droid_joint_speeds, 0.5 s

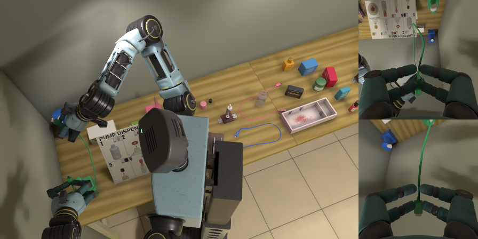R joints 147 40 -101 122 97 -80 -12, 434 -86 563, 71 5 -71, -7 100 0, 4, tips 19 -10 109, 19 10 109, -19 13 110, -19 -13 110. L joints 75 60 -26 129 -64 82 95, 349 103 567, 26 -74 -62, 94 33 0, 3, tips 19 10 109, 19 -10 109, -19 -11 109, -19 11 109. Torso joints 813. Base. Camera -16 321 1472, 8 -45 -89, -99 -11 -3

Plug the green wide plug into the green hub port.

[0.00, 0.00, 0.00, 0.00, 0.00, 0.00, 0.00, 0.97, 0.000, 0.000, 0.000, 0.000, 0.000, 0.000, 0.000, 0.000, 0.000, 0.000, 0.000, 0.000, 0.00, 0.00, 0.00, 0.00, 0.00, 0.00, 0.00, 0.97, 0.000, 0.000, 0.000, 0.000, 0.000, 0.000, 0.000, 0.000, 0.002, 0.000, 0.000, 0.000, 0.000, 0.036, 0.048, 0.094]
